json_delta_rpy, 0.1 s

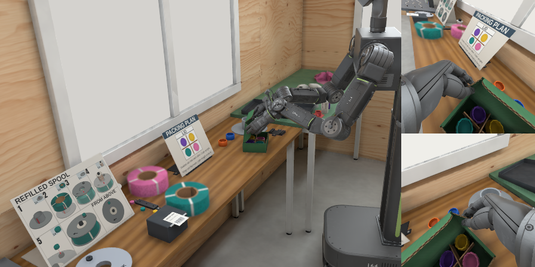R 603 -60 124, 57 50 -65, 50 -84 -20, 0, tips 13 36 105, 21 45 106, 8 47 105, -9 36 47, -18 35 43. L 602 98 123, 57 -50 -65, -51 -84 19, 0, tips 12 -33 104, 20 -44 105, 3 -45 105, -9 -36 47, -18 -36 43. Base. Camera 305 1891 871, 27 -88 -38, -96 -26 -7

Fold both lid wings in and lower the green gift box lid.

{"right": {"position": {"x": -2.4, "y": 1.9, "z": -1.8}, "rotation": {"roll": 1.9, "pitch": -1.0, "yaw": -3.3}}, "left": {"position": {"x": -2.1, "y": -1.9, "z": -1.8}, "rotation": {"roll": -1.8, "pitch": -0.9, "yaw": 3.4}}}
